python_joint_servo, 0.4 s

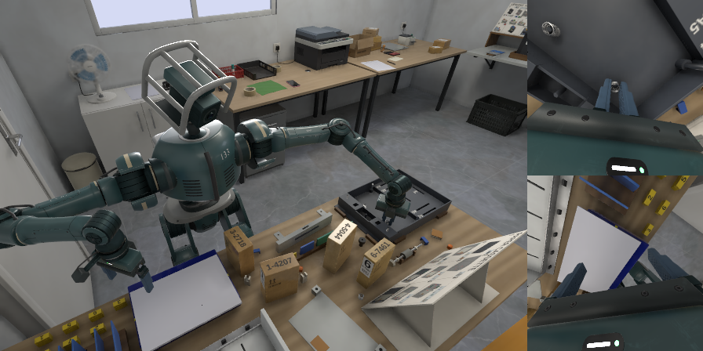R joints 117 83 -99 135 -75 100 -78, 296 -312 987, 0 0 -100, -76 -65 0, 110. L joints 96 77 -118 71 91 -73 -65, 403 607 808, -7 13 -99, 87 50 0, 15. Torso joints 339. Base. Camera 865 -221 1673, -69 39 -61, 51 86 -2
right.servo_j([2.044, 1.450, -1.731, 2.348, -1.308, 1.752, -1.364])
right.gripper.move(0.110)
left.servo_j([1.680, 1.335, -2.057, 1.246, 1.583, -1.280, -1.129])
left.gripper.move(0.015)
torso.move(0.339)
base.move(0.000, 0.000, 0.000)

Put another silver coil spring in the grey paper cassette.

right.servo_j([2.043, 1.447, -1.731, 2.347, -1.307, 1.752, -1.362])
left.servo_j([1.653, 1.323, -2.059, 1.227, 1.596, -1.253, -1.134])
left.gripper.move(0.013)
